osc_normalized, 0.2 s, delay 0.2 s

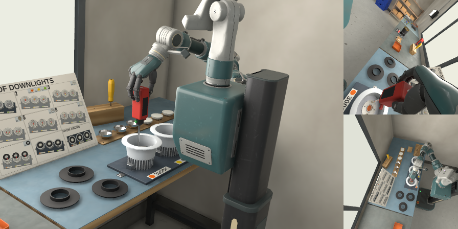R 346 -24 268, 8 2 -100, 14 99 3, 36, tips 13 18 124, 24 68 125, 6 70 126, -10 43 56, -22 42 50. Base. Camera -474 968 664, 54 -78 -33, -80 -59 9

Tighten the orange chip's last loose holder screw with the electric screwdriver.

[0.020, 0.000, -0.035, 0.000, 0.000, 0.000, 0.57, 0.000, 0.000, 0.000, 0.000, 0.000, 0.000, 0.000, 0.000, 0.000, 0.000, 0.000, 0.000, 0.000, 0.000, 0.000, 0.000, 0.000, 0.000]
